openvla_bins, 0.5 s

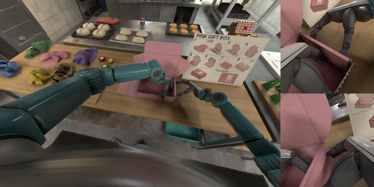R 239 -35 612, -89 11 44, 21 -76 61, 96, tips 14 -10 123, 20 98 126, 4 106 126. L 171 9 594, 14 87 47, -60 46 -66, 95, tips 15 8 122, 22 -97 126, 4 -106 126. Base. Camera 542, 0 -55 -83

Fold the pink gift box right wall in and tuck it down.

130 130 125 128 128 128 238 129 128 128 129 127 128 128 128 128 124 133 136 123 124 126 255 128 128 128 127 130 129 128 128 128 128 128 128
